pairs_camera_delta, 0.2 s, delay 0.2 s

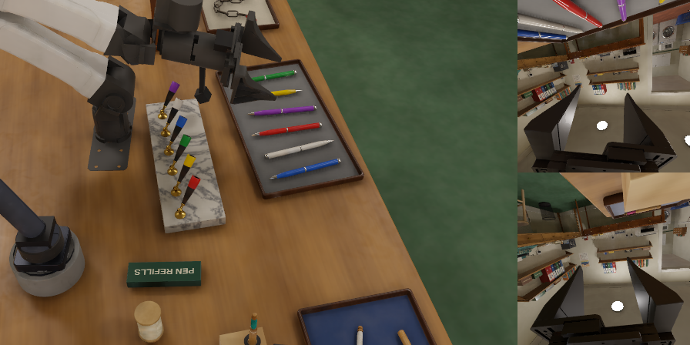R 65 293 626, 96 14 26, -9 -72 69, 75. L 24 -167 1013, 98 18 13, 13 -93 34, 75. Camera 765, 5 -67 -74

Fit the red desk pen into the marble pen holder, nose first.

L: position x=+1 y=-4 z=-4 rotation rx=-0.4 ry=-2.8 rz=+0.9 grip=-7
